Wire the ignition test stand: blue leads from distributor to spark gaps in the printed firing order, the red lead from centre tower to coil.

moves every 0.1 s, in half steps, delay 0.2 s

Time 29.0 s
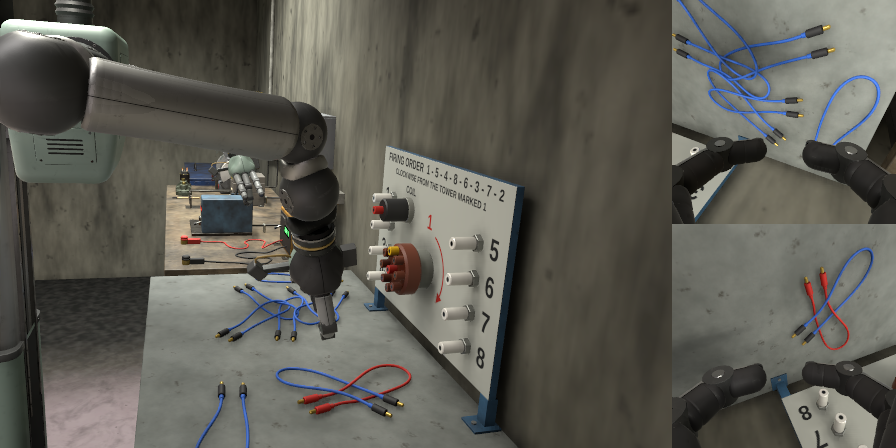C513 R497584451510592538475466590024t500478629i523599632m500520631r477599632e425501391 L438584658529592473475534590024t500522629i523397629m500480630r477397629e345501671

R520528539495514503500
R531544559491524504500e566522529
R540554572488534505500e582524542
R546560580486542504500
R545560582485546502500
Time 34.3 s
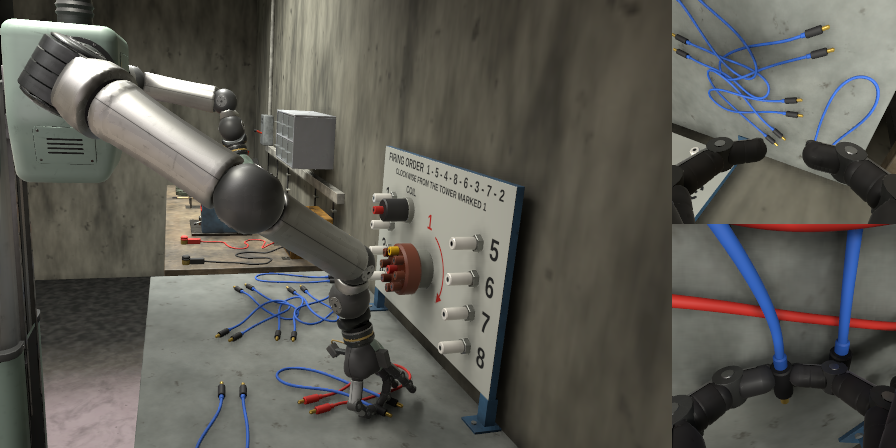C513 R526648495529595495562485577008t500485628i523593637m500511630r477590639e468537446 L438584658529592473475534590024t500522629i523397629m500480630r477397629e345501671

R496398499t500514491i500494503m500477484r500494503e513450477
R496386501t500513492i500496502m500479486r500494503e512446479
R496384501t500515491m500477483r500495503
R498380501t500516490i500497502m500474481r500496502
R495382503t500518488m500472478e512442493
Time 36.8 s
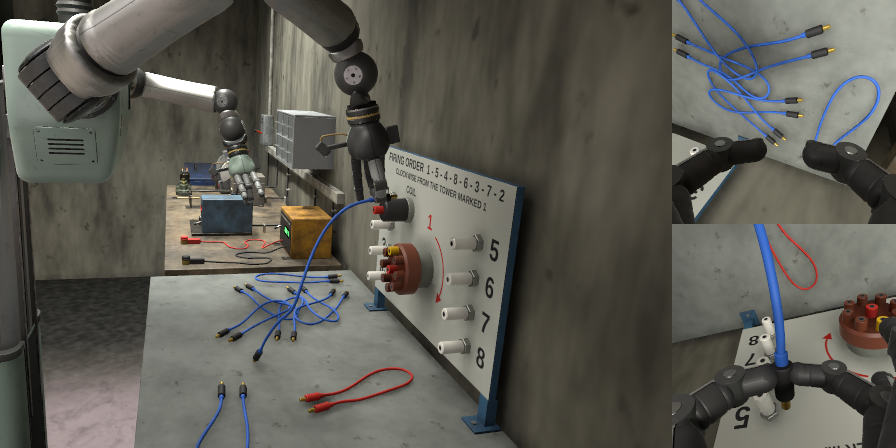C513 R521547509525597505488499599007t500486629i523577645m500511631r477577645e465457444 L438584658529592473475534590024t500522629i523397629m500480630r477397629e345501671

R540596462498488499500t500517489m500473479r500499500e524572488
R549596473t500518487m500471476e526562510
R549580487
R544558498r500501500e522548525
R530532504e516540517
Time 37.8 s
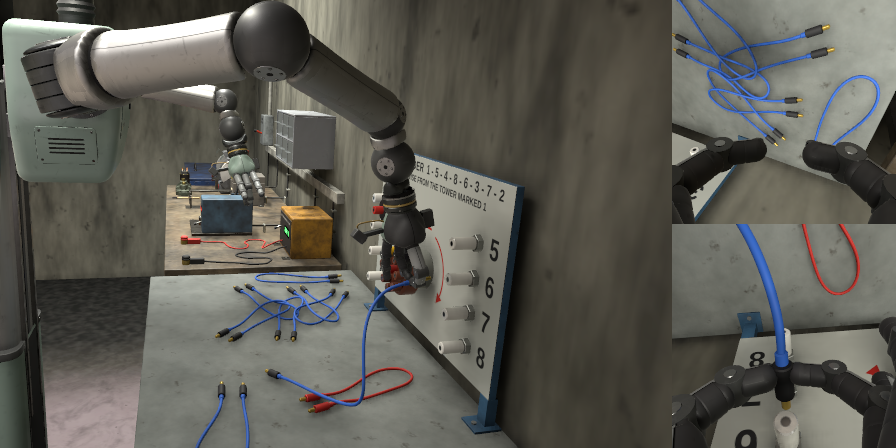C513 R538583499525597506473501596007t500486629i523577645m500511631r477577645e475484442 L438584658529592473475534590024t500522629i523397629m500480630r477397629e345501671

Ri500501500r500501499
R499500498
hold
Ri500502499r500502499
hold
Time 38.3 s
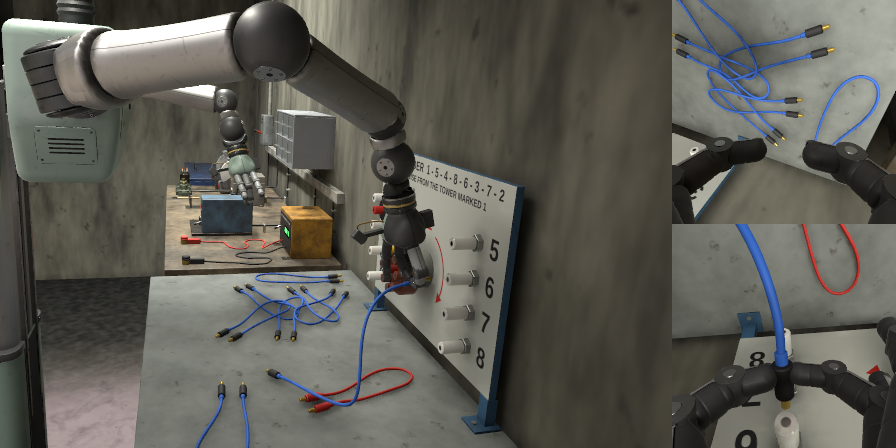C513 R538584499525597507473500596007t500486629i523576646m500511631r477575646e474484442 L438584658529592473475534590024t500522629i523397629m500480630r477397629e345501671

hold
R499500498
hold
R502498499499498504500
R509496498497498510500
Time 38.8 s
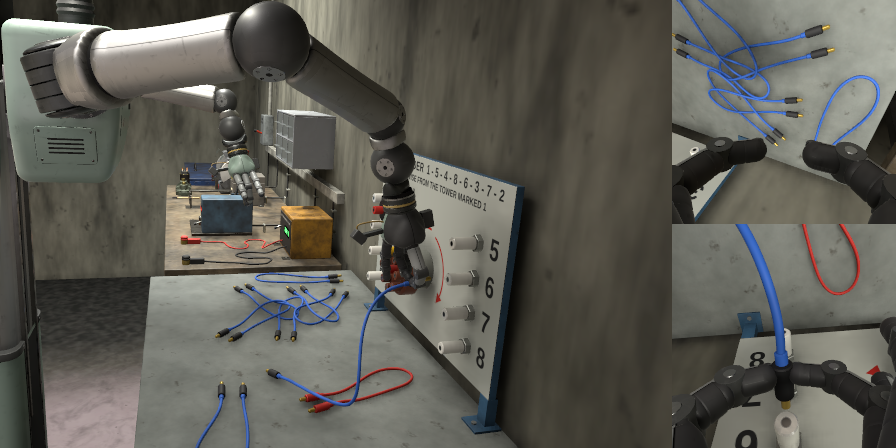C513 R538584499525597507473500596007t500486629i523577645m500511631r477577645e475484442 L438584658529592473475534590024t500522629i523397629m500480630r477397629e345501671

R516496501495500517500
R520496502494500521500
R522496504494500519500
R520496504496500513500
R516496502498500508500
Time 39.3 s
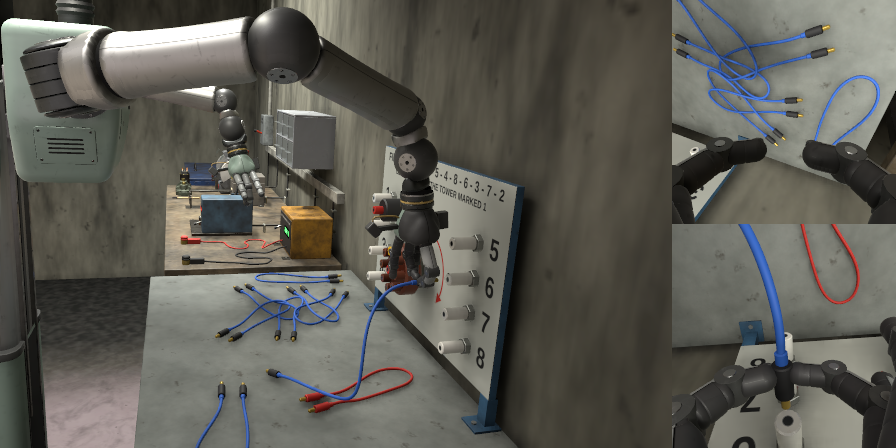C513 R542583499512599503472500596007t500486629i523577645m500511631r477577645e478484452 L438584658529592473475534590024t500522629i523397629m500480630r477397629e345501671

R514496502
R514498502
R516498502
R510498501
Rt500511493m500482488
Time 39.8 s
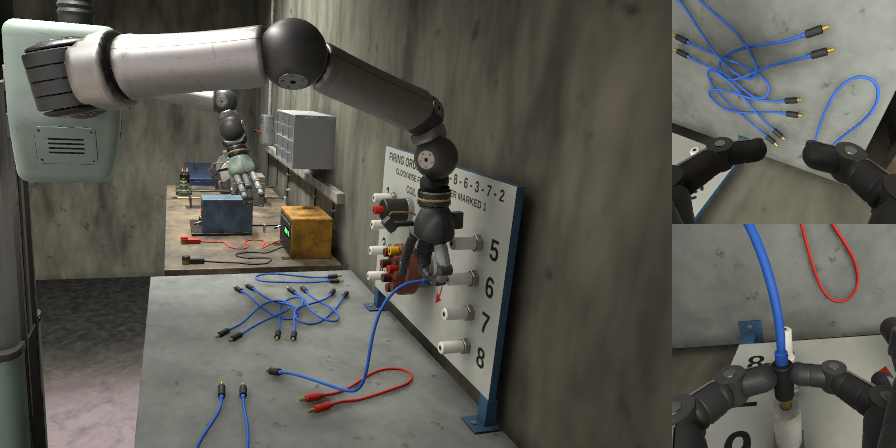C513 R547583501507600502472500596007t500486629i523577645m500511631r477577645e480486463 L438584658529592473475534590024t500522629i523397629m500480630r477397629e345501671

Rt500513491m500479485
Rt500515490m500476483
Rt500516489m500474480
Rt500517488m500473479
R502498499t500519487m500471476
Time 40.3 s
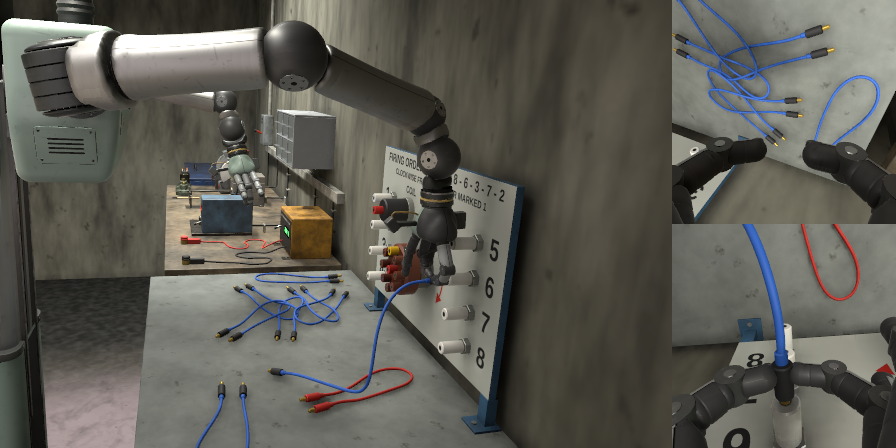C513 R548583501507600501472500596007t500486629i523577645m500511631r477577645e480487465 L438584658529592473475534590024t500522629i523397629m500480630r477397629e345501671

R506498500
R512498501
R516498502
R520496504
R522498504
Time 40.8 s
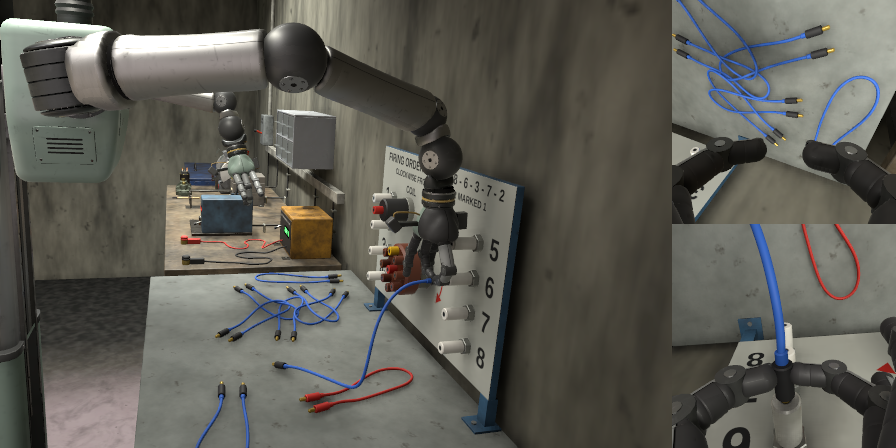C513 R549583501506600501472501596007t500486629i523577645m500511631r477577645e480487467 L438584658529592473475534590024t500522629i523397629m500480630r477397629e345501671

R516498502
R516498502
hold
hold
R506500500t500514490m500476483
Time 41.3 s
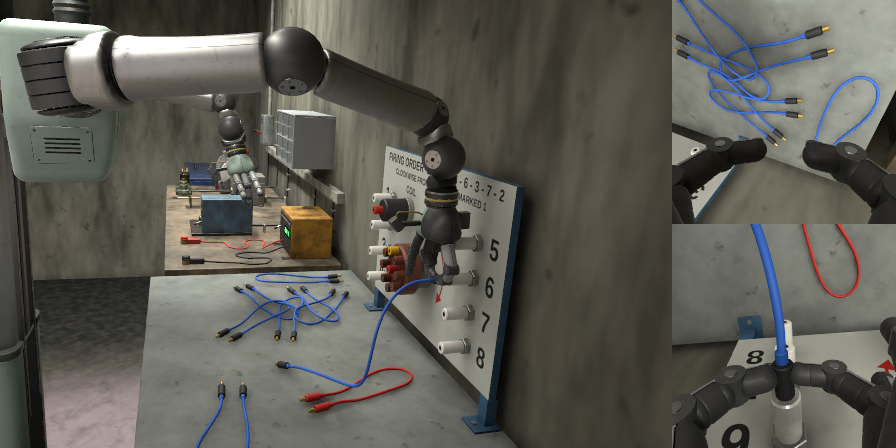C513 R550583501506600501472501596007t500486629i523577645m500511631r477577645e481489470 L437584658529592473475534590024t500522629i523397629m500480630r477397629e346501671

R499500498500500500500t500505497m500491495
R497500497t500499500m500499500
Rm500501500
Rt500499500
Rm500501500
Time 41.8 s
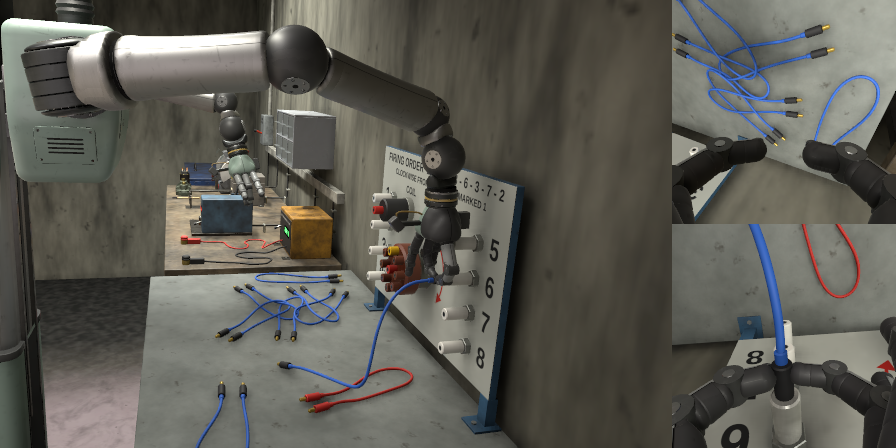C513 R550583501506600501472501596009t500485629i523577645m500512631r477577645e481488469 L438584658529592473475534590024t500522629i523397629m500480630r477397629e346501671

Rt500497500i500502499m500503500r500502499
Rt500493500i500509495m500508499r500510495
Rt500491500i500514492m500509499r500514493
Rt500494500i500514492m500505499r500517490
Rt500499500i500512493r500515490
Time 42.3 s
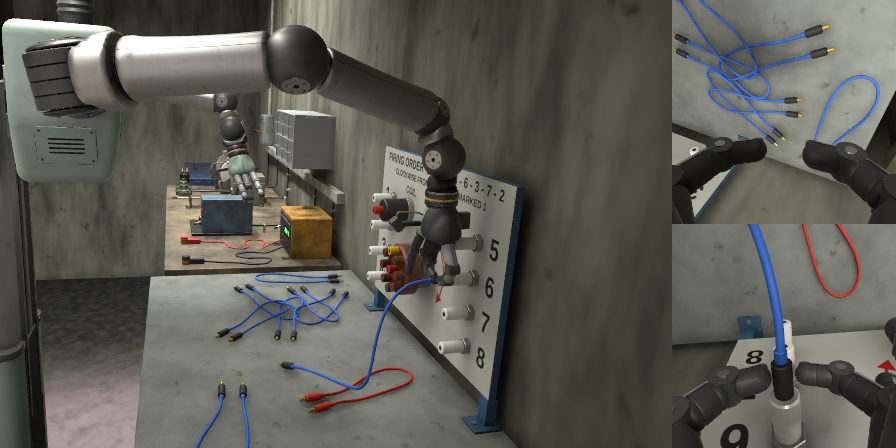C513 R550583501506600501472501596019t500481629i523582643m500517631r477583642e481488468 L438584658529592473475534590024t500522629i523397629m500480630r477397629e345501671

Ri500509493r500511492
Ri500508493
Ri500506495r500503497
R497498497i500504497
R495498496i500502499r500501499
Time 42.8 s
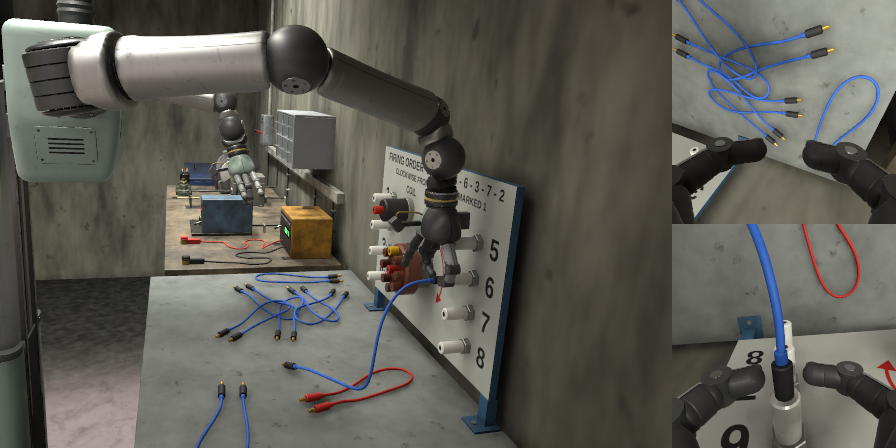C513 R550583501506600501472501596025t500478629i523599632m500521630r477602630e481488468 L438584658529592473475534590024t500522629i523397629m500480630r477397629e345501671

Rr500504496
R497498495r500504496
hold
Rr500504496
Rr500504496
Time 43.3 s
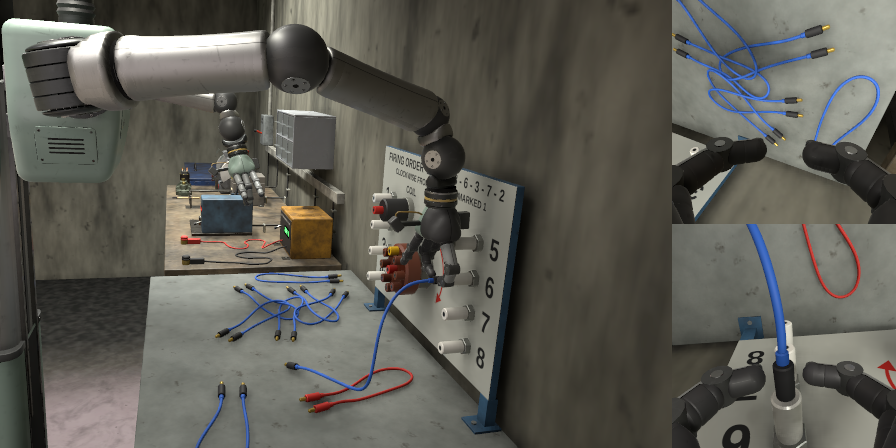C513 R550583501506600501472501596025t500478629i523603629m500521630r477600632e481488468 L438584658529592473475534590024t500522629i523397629m500480630r477397629e345501671

hold
hold
hold
hold
hold
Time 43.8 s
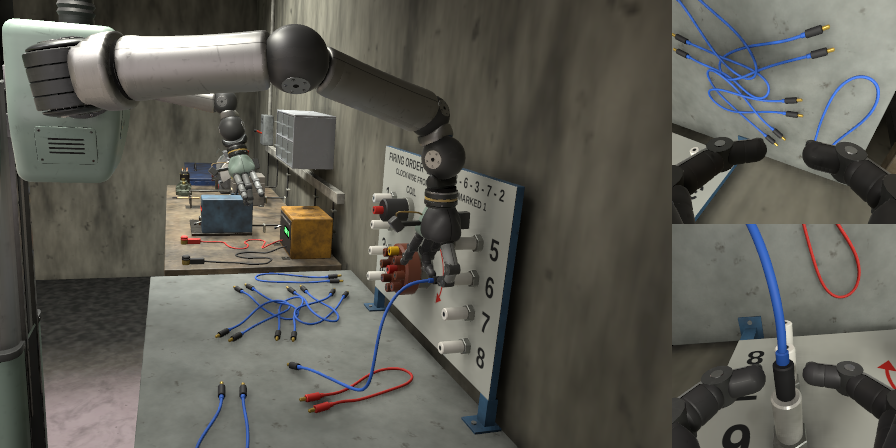C513 R550583501506600501472501596025t500478629i523602629m500521630r477600632e481488468 L438584658529592473475534590024t500522629i523397629m500480630r477397629e345501671

hold
hold
hold
hold
hold
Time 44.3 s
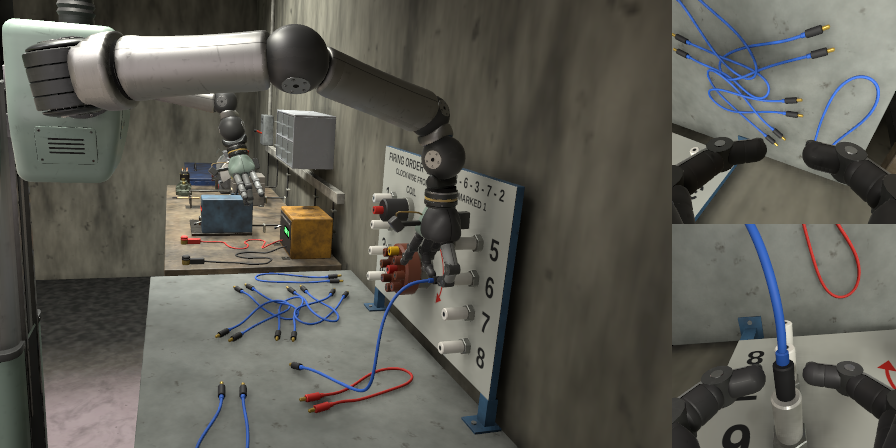C513 R550583501506600501472501596025t500478629i523602629m500521630r477600632e481488468 L438584658529592473475534590024t500522629i523397629m500480630r477397629e345501671

hold
hold
hold
hold
hold
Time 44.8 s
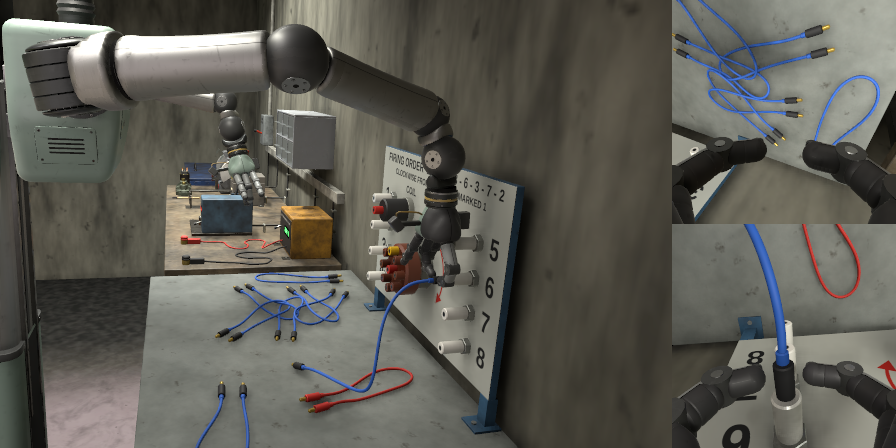C513 R550583501506600501472501596025t500478629i523602629m500521630r477600632e481488468 L438584658529592473475534590024t500522629i523397629m500480630r477397629e345501671

hold
hold
hold
hold
hold
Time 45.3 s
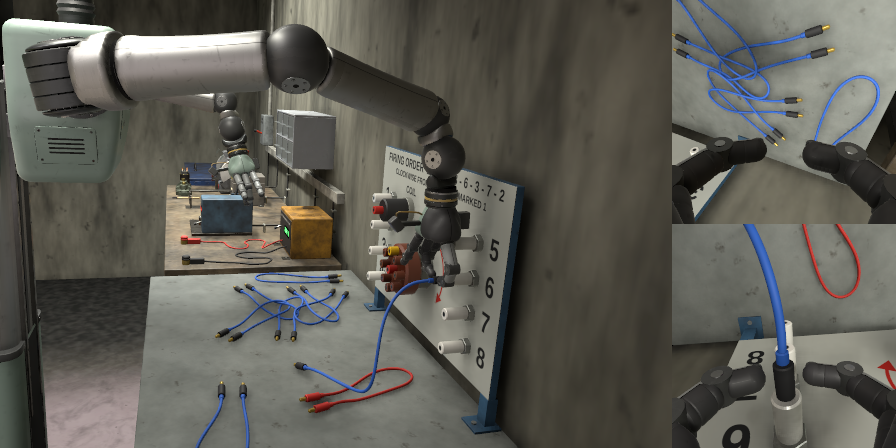C513 R550583501506600501472501596025t500478629i523602629m500521630r477600632e481488468 L438584658529592473475534590024t500522629i523397629m500480630r477397629e345501671

hold
hold
hold
hold
hold
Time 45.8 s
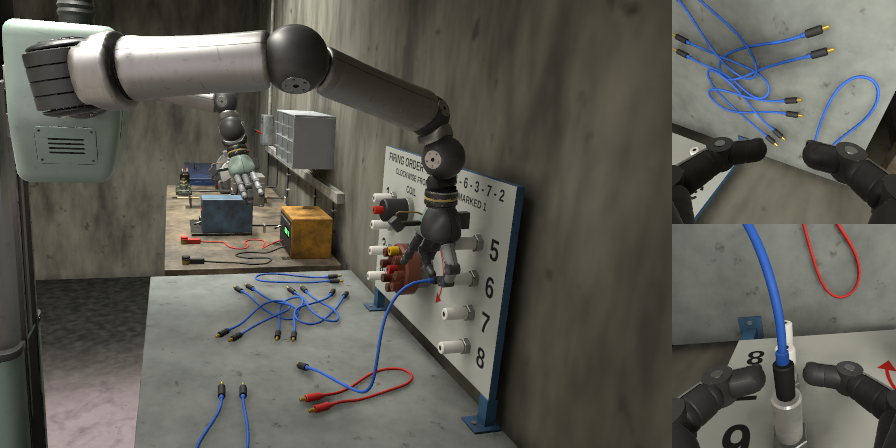C513 R550583501506600501472501596025t500478629i523602629m500521630r477600632e481488468 L438584658529592473475534590024t500522629i523397629m500480630r477397629e345501671

hold
hold
hold
hold
hold
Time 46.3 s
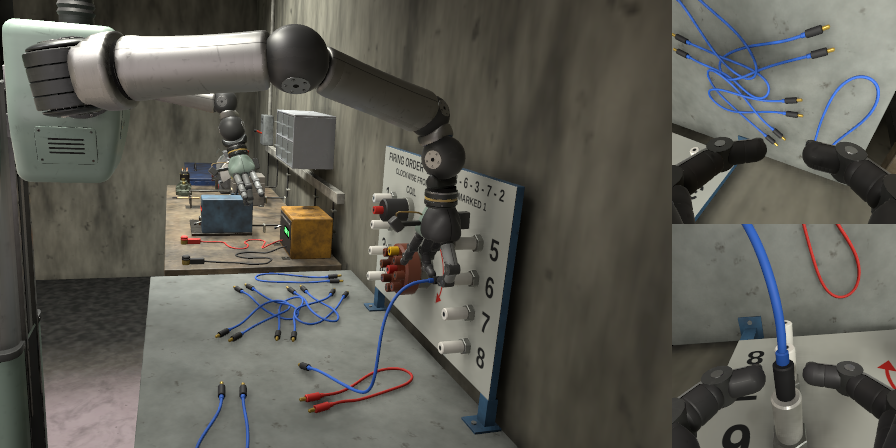C513 R550583501506600501472501596025t500478629i523602629m500521630r477600632e481488468 L438584658529592473475534590024t500522629i523397629m500480630r477397629e345501671

hold
hold
hold
hold
hold
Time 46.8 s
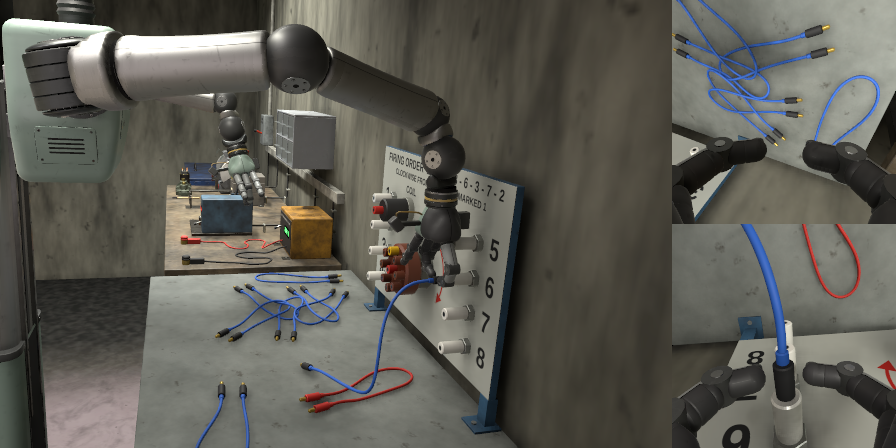C513 R550583501506600501472501596025t500478629i523602629m500521630r477600632e481488468 L438584658529592473475534590024t500522629i523397629m500480630r477397629e345501671

hold
R485472494
R470448489502496501500
R440452483502478501500
R414476480499458504500
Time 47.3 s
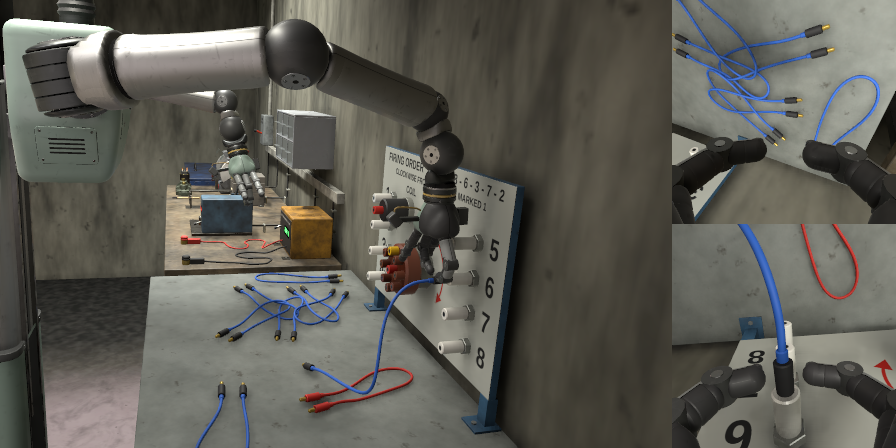C513 R548579501506600501472501596025t500478629i523602629m500521630r477600632e480486466 L438584658529592473475535590024t500522629i523397629m500480630r477397629e345501671

R407502490498444506500
R411528506500436506500
R415546521502432507500
R420556533502432507500
R423564542503432505500e510532509
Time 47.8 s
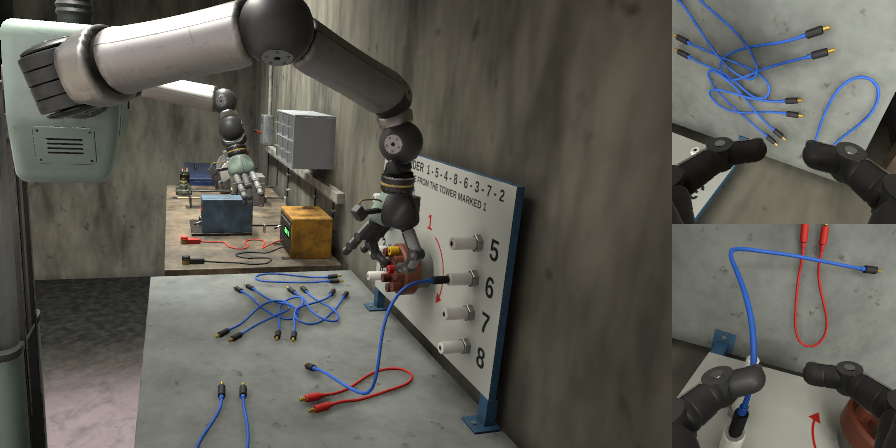C513 R526578500501600503431499573025t500478629i523602629m500521630r477600632e476479449 L438584658529592473475534590024t500522629i523397629m500480630r477397629e345501671

R427564545505432506500
R431564545507432506500
R436562542507434504500
R433566543509434505500
R432568547510434503500e512544537
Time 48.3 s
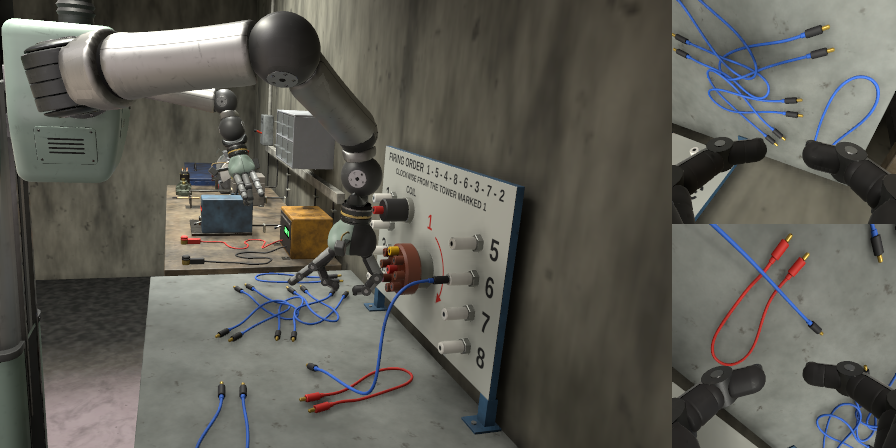C513 R506596512493600504402493516025t500478629i523602629m500521630r477600632e478485452 L438584658529592473475534590024t500522629i523397629m500480630r477397629e345501671

R435574546510434503500e512556539
R438582542512434503500e510558545
R446588536512436503500e506556552
R461586526512442501500e502562542
R475576514510458501500e499562527
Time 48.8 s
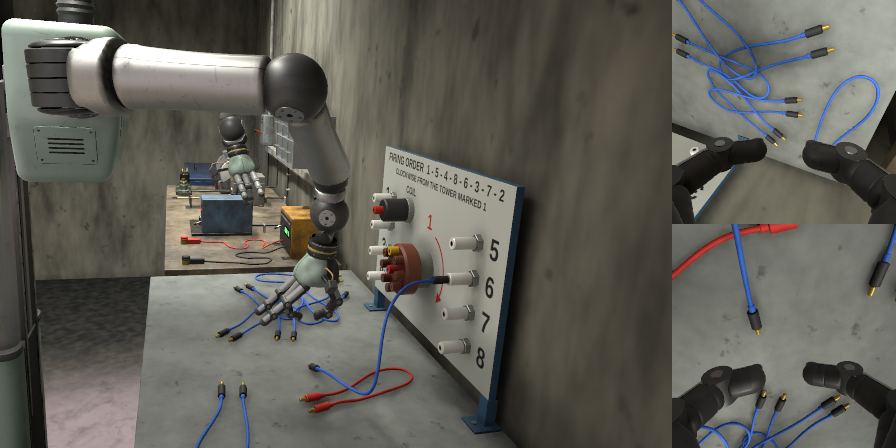C513 R488618525486599506412490453025t500478629i523602629m500521630r477600632e481498462 L438584658529592473475534590024t500522629i523397629m500480630r477397629e345501671

R488558505506474502500e496546522
R496532499e498528516
R499510498502498499500
hold
R499496498500500500500
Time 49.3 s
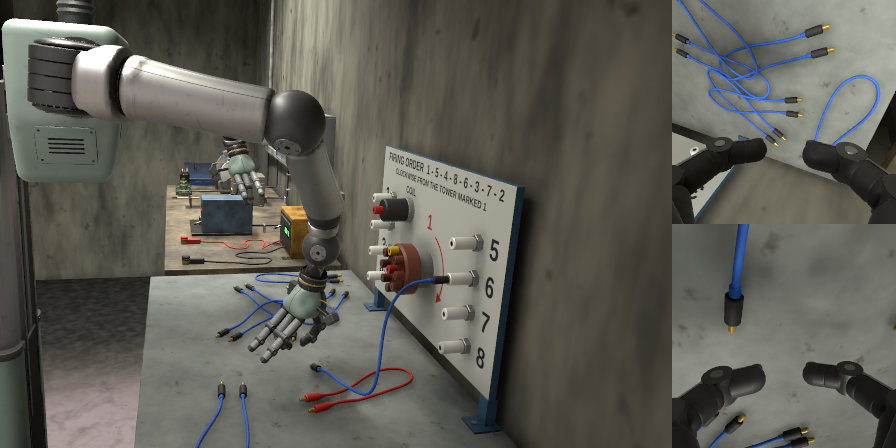C513 R484634529482598507429492430025t500478629i523602629m500521630r477600632e481511470 L438584658529592473475534590024t500522629i523397629m500480630r477397629e345501671

hold
hold
hold
hold
hold
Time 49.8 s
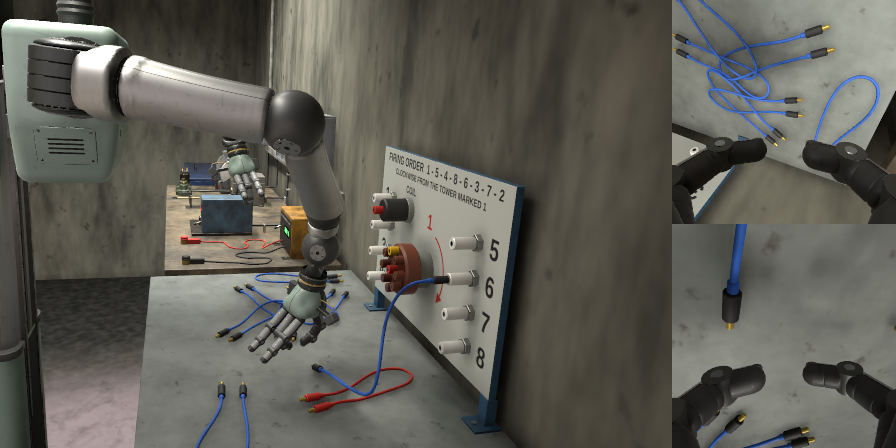C513 R484633529483598507429493430025t500478629i523602629m500521630r477600632e481511470 L438584658529592473475534590024t500522629i523397629m500480630r477397629e345501671

R501498498
hold
hold
hold
hold
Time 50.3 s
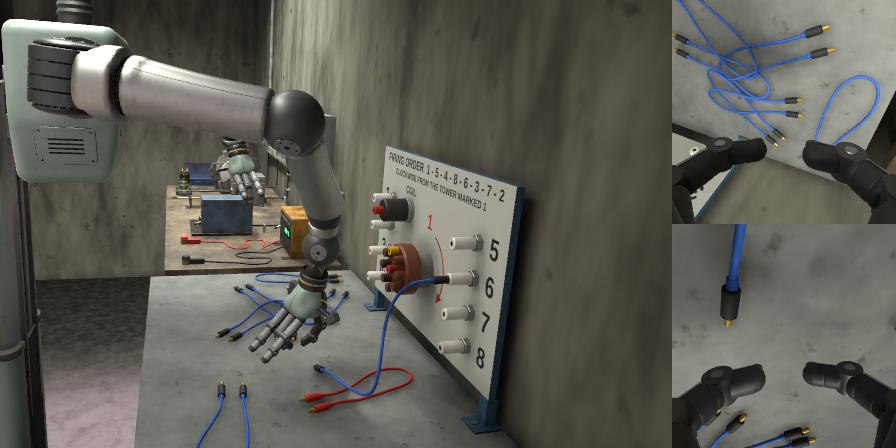C513 R484633529483598507429493430025t500478629i523602629m500521630r477600632e481511470 L438584658529592473475534590024t500522629i523397629m500480630r477397629e345501671

hold
hold
hold
hold
hold
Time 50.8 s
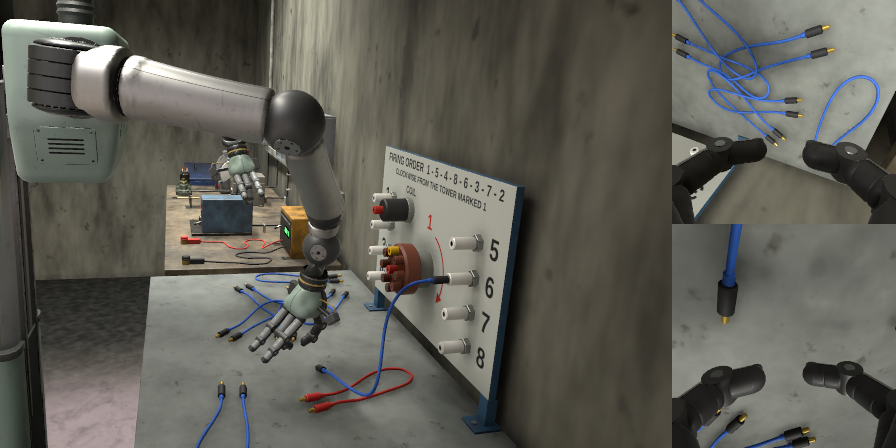C513 R484633529483598507429493430025t500478629i523602629m500521630r477600632e481511470 L438584658529592473475534590024t500522629i523397629m500480630r477397629e345501671

hold
hold
R523496492500512500500
R548494487500526500500
R559494484502540501500
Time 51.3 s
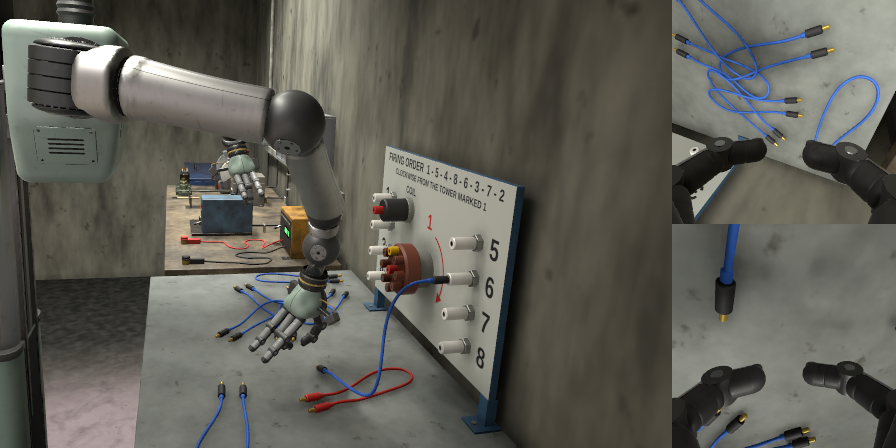C513 R485633529483598507429492430025t500478629i523602629m500521630r477600632e481511470 L438584658529592473475534590024t500522629i523397629m500480630r477397629e345501671

R561496482502548501500
R548502487502540501500
R528508489500528500500
R512506495500514500500
hold
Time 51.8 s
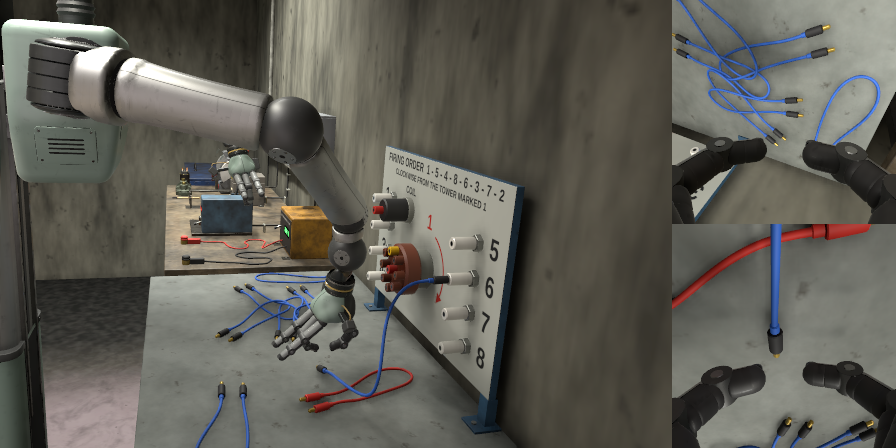C513 R500633525486598514409492460025t500478629i523602629m500521630r477600632e480513465 L438584658529592473475534590024t500522629i523397629m500480630r477397629e345501671

hold
hold
R495520503493500496500
R490542507487500494500
R490546507489500495500
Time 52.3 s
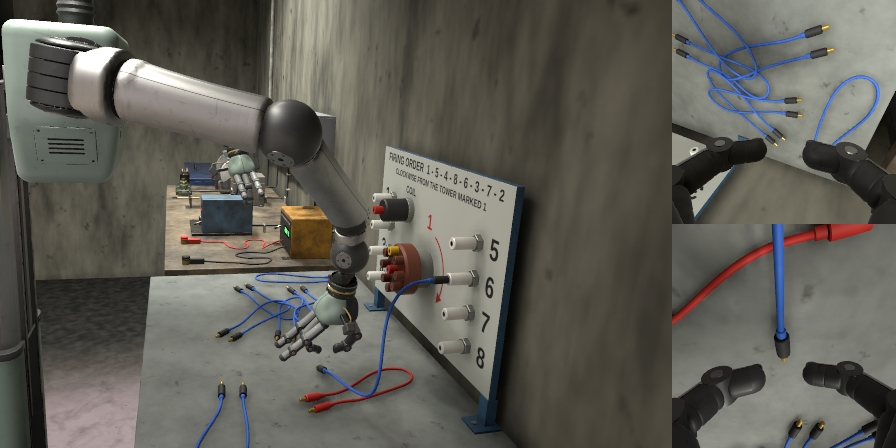C513 R501634525487598513407493464025t500478629i523602629m500521630r477600632e480515464 L438584658529592473475534590024t500522629i523397629m500480630r477397629e345501671

R494538505493500496500
R496530501
R497526497
R499516496
hold
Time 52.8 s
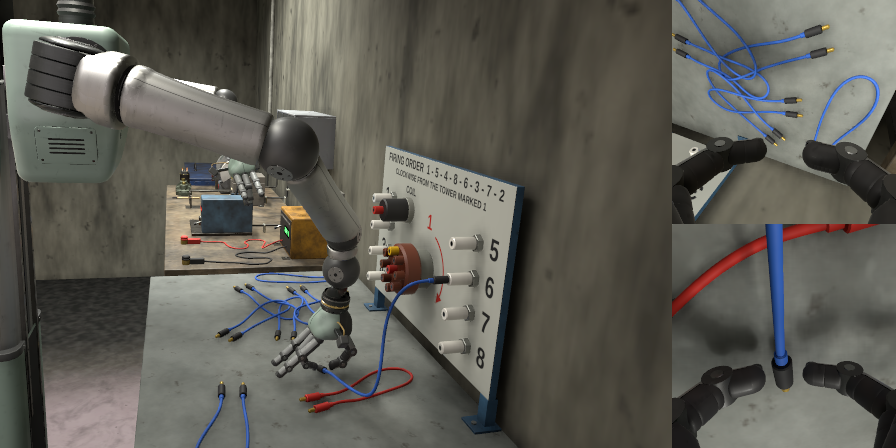C513 R499645527490599506407493464025t500478629i523602629m500521630r477600632e479522474 L438584659529592473475535590024t500522629i523397629m500480630r477397629e345501671

hold
hold
Rt500503500m500497500r500503497
Rt500505500m500495500
hold
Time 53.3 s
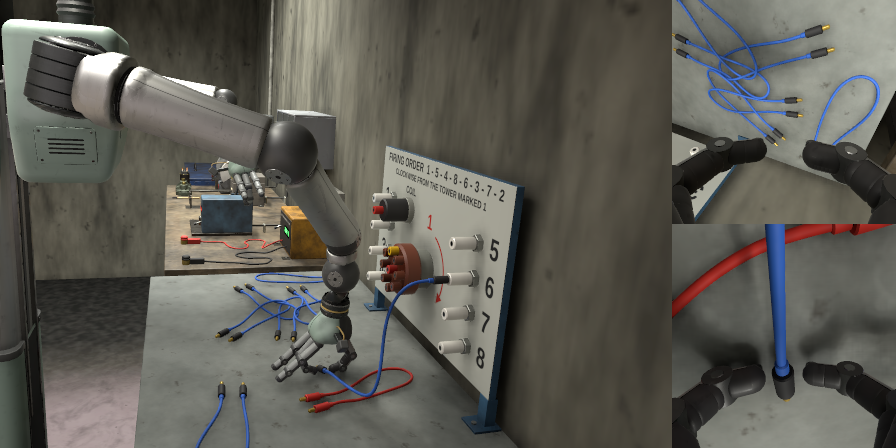C513 R499647527490599506407493464025t500478629i523602629m500520630r477600632e478523474 L438584658529592473475534590024t500522629i523397629m500480630r477397629e345501671

Rt500504500m500495500
Rt500503500m500495500
Rt500503500m500495500
Rt500503500m500498500
Rt500505496i500499501m500490494r500502498
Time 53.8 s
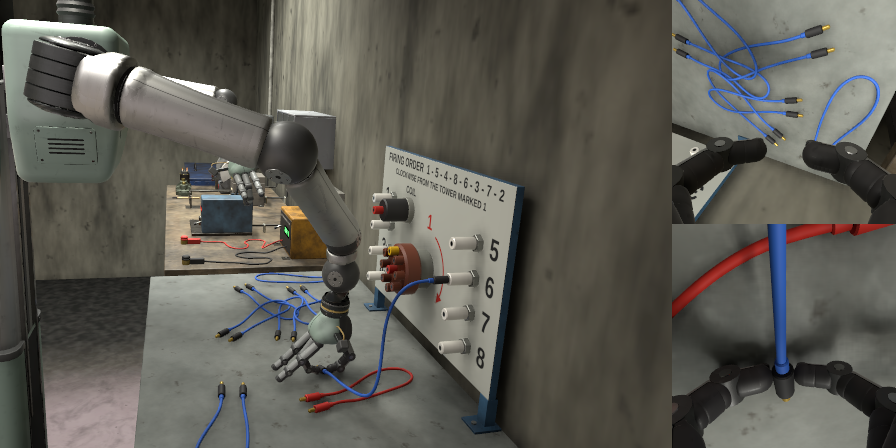C513 R499647527490599506407493464013t500483629i523602629m500514630r477599632e478523474 L438584658529592473475534590024t500522629i523397629m500480630r477397629e345501671

Rt500512492i500496503m500480486r500499501
Rt500517487i500493506m500473478r500496503
Rt500516489i500494505m500475481r500495504
Rt500517489i500494505m500473481r500494504
Ri500493505r500494504
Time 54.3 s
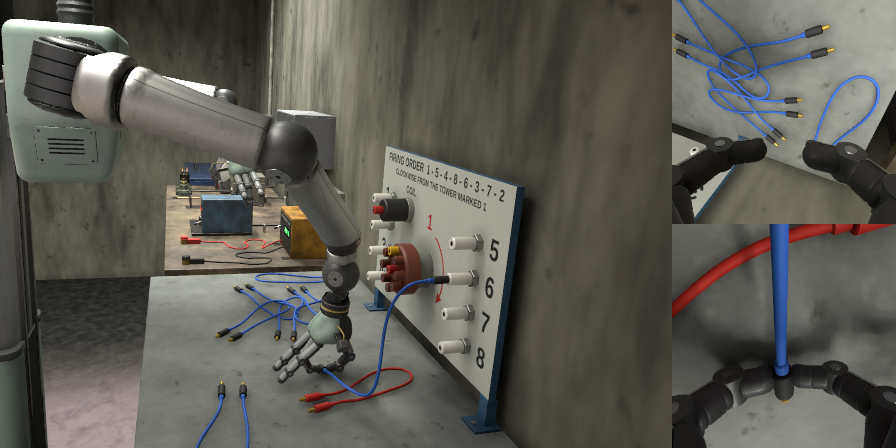C513 R499647527490599506407493464008t500486627i523598633m500511629r477596635e478523474 L438584658529592473475534590024t500522629i523397629m500480630r477397629e345501671

Rr500495504
Ri500496503m500473480r500494504
R499482498i500496503
R499452498r500498501
R508436509499512498500i500499500r500499500e510458495
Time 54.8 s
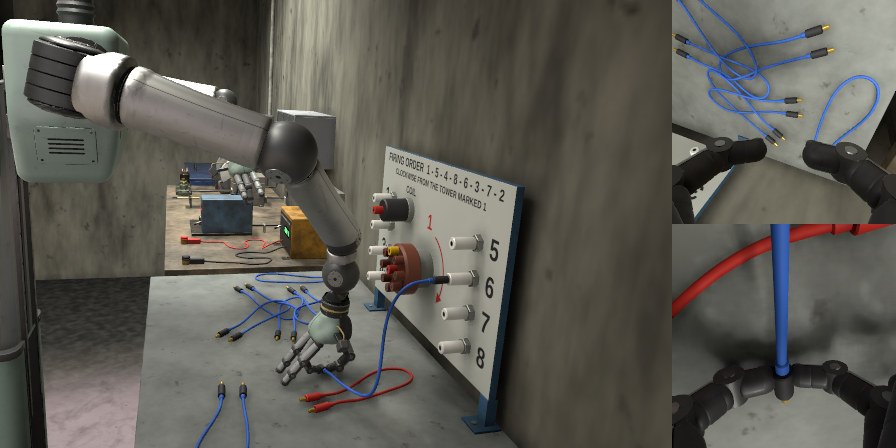C513 R499646527490599506407493464008t500486628i523590639m500511629r477587641e478523474 L438584658529592473475534590024t500522629i523397629m500480630r477397629e345501671

R522440525498530493500r500499500
R527450531499546489500r500497501
R523454528499556487500r500496502
R517458520501562488500r500495502
R513460512504564487500
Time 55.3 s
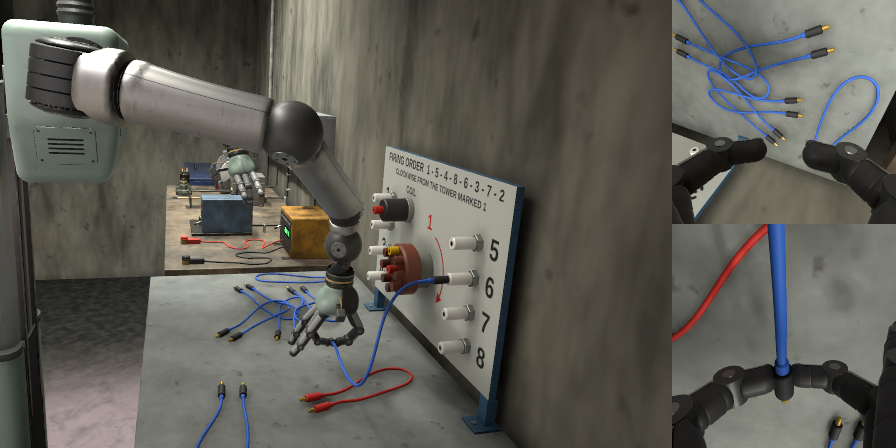C513 R503633531496600507401498484008t500486628i523584643m500511629r477584642e480515472 L438584658529592473475534590024t500522629i523397629m500480630r477397629e345501671

R507460510506562487500r500496502
R504460514508562486500
R503462518510562486500e501496498
R502460521514562487500
R504460524516562488500
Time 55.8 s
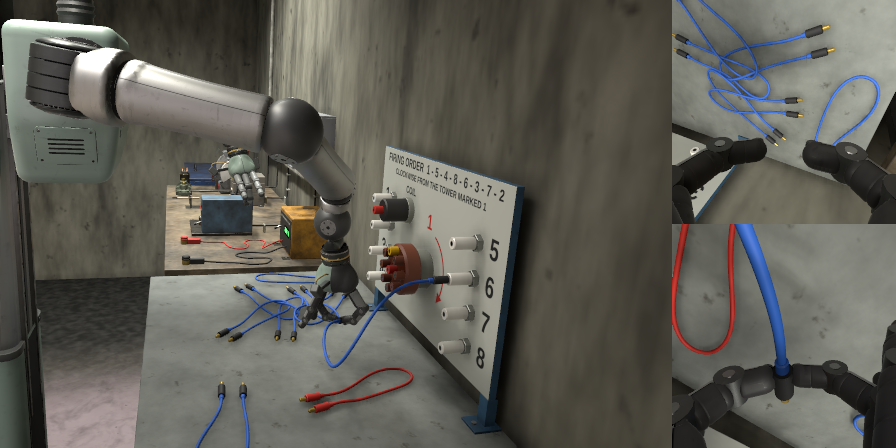C513 R507621537516598508413510547008t500486628i523584643m500511629r477578645e480514467 L438584658529592473475534590024t500522629i523397629m500480630r477397629e345501671

R505464524518562488500
R510466524518560488500
R519468522520558489500
R527474520519546491500
R537480517512528495500
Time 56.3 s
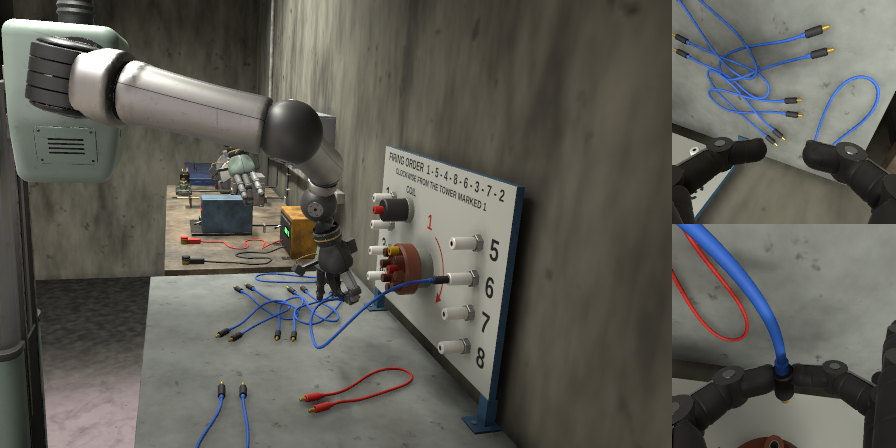C513 R510611544533594510454506589008t500486628i523584643m500511629r477578645e480515468 L438584658529592473475534590024t500522629i523397629m500480630r477397629e345501671

R531486509505514497500
R514492502
Re502492507
hold
hold
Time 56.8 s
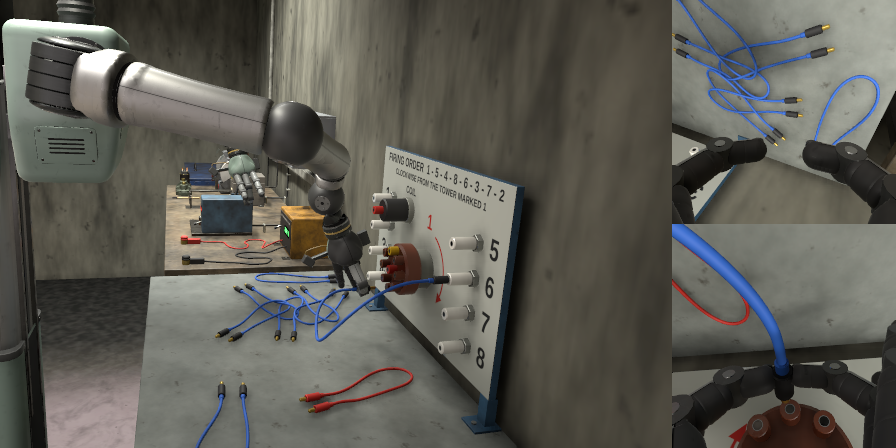C513 R517607548538592510473500596008t500486628i523584643m500511629r477578645e480515470 L438584658529592473475534590024t500522629i523397629m500480630r477397629e345501671

hold
R510500501499498504500
R521500506498496508500
R523498509500496508500
R519498506
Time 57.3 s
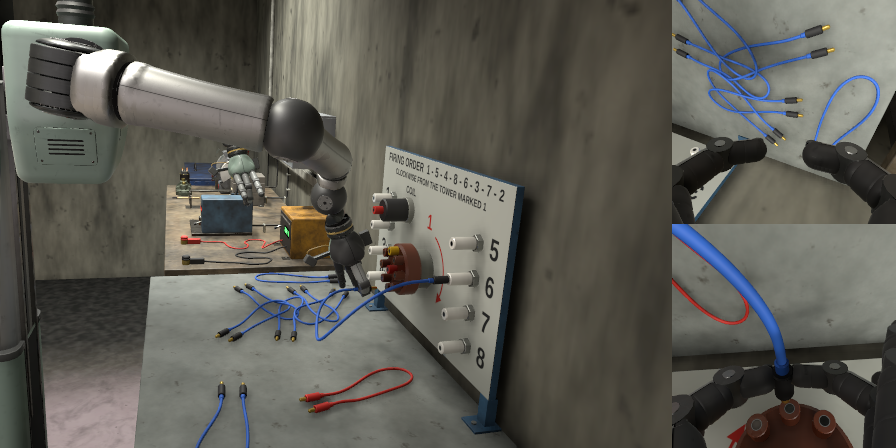C513 R519607548536593510472500596008t500486628i523584643m500511629r477578645e480514471 L438584658529592473475534590024t500522629i523397629m500480630r477397629e345502671

R516498502
R514498502500498500500
R514498502
R514498502
hold
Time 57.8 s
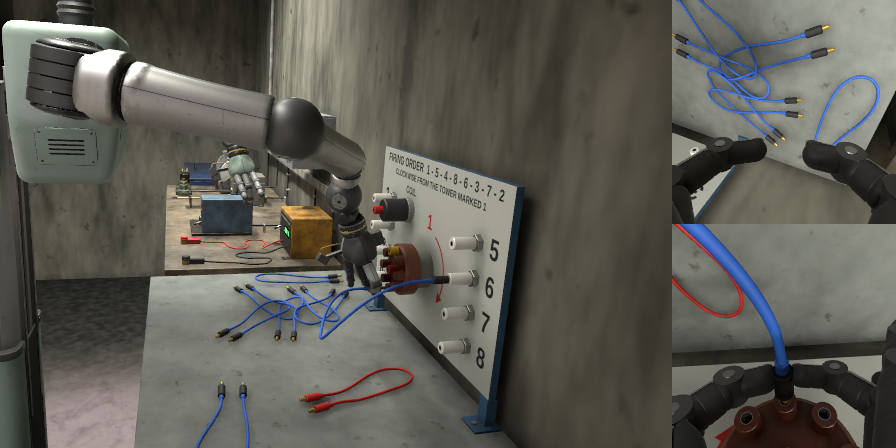C513 R524607550533594511470500595008t500486627i523584643m500511629r477578645e480514475 L438584658529592473475534590024t500522629i523397629m500480630r477397629e345502671

hold
R502498499
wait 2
R504496499
R510496501
R514496502
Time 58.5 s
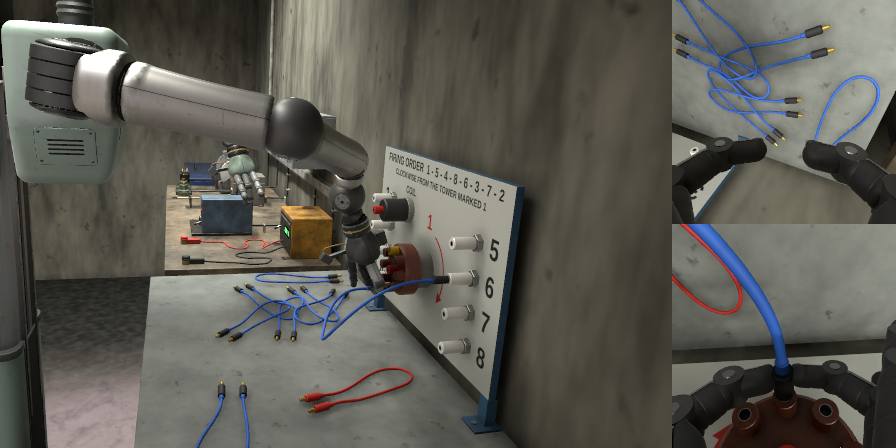C513 R526607551533594511470500595008t500486627i523584643m500511629r477578645e480514476 L438584658529592473475534590024t500522629i523397629m500480630r477397629e345501671

R518496503
R520498504
R520498504
hold
R516496502501502498500
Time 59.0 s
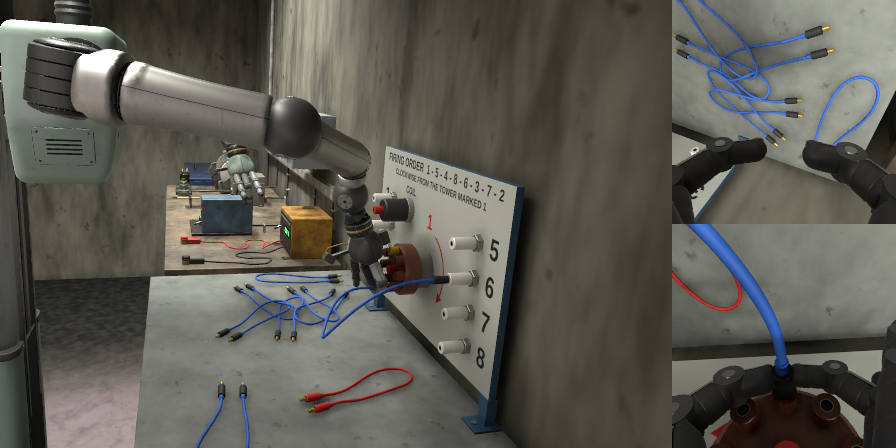C513 R527607551533594510469500595008t500486627i523584643m500511629r477578645e480514478 L438584658529592473475534590024t500522629i523397629m500480630r477397629e345501671

hold
hold
R506498500t500509495i500503498m500485491
R499498498502500501500t500500501i500501500m500499500
R497498497t500499500
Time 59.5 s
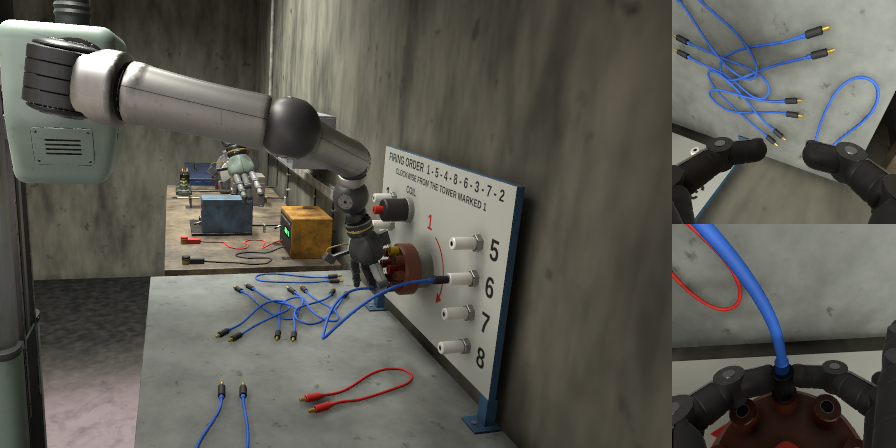C513 R527607551533594510470500595008t500486627i523584643m500511629r477578645e480514478 L438584658529592473475534590024t500522629i523397629m500480630r477397629e345501671

Rm500499500
Rt500499500m500500499
Rm500501500r500502499
Rt500495500i500504497m500506500r500506497
Rt500493501i500511493m500508501r500514492
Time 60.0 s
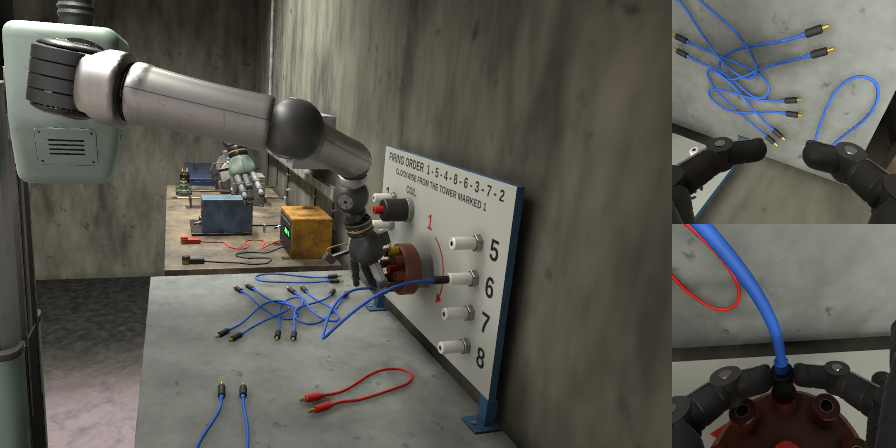C513 R527607551533594511470499595012t500483628i523584643m500513630r477578645e480514477 L438584658529592473475534590024t500522629i523397629m500480630r477397629e345501671

Rt500493501i500511493r500516491
Rt500497501i500511492m500503501r500515490
Rt500500501i500507494r500511491
Ri500507494r500505496
R495496496i500507494r500508493
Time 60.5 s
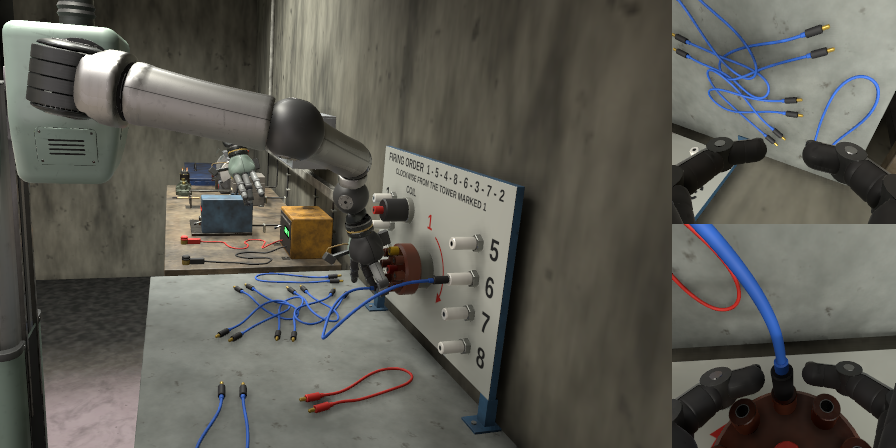C513 R527607551533594511470499595026t500477628i523595635m500520630r477595635e480514477 L438584658529592473475534590024t500522629i523397629m500480630r477397629e345502671

R483480493t500501500r500507494
R467460486500498500500i500503497r500503497
R438454478498490501500
R413460471497480503500e502474457
R395472466496472505500
